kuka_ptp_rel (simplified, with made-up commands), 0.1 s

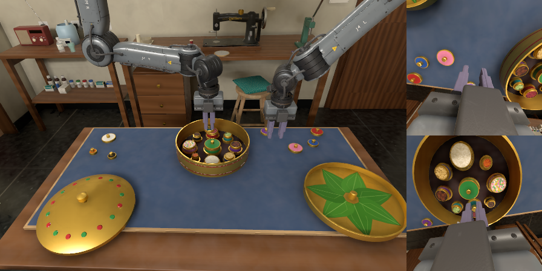R joints -2 13 -87 101 38 -87 49, 94 51 113, 0 0 -100, -1 -100 0, 11. L joints 17 65 -94 117 -21 -49 108, 109 283 86, 0 0 -100, 0 -100 0, 28. Torso joints 622. Base. Camera 793 72 596, -80 -5 -60, -4 100 -3

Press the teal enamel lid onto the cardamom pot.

R: PTP_REL {A1 -0.10, A2 -2.37, A3 -1.16, A4 -2.81, A5 0.13, A6 0.48, A7 1.03}
R: GRIP(0.0)
L: PTP_REL {A1 -0.40, A2 1.59, A3 0.03, A4 -1.65, A5 1.44, A6 3.02, A7 -1.77}
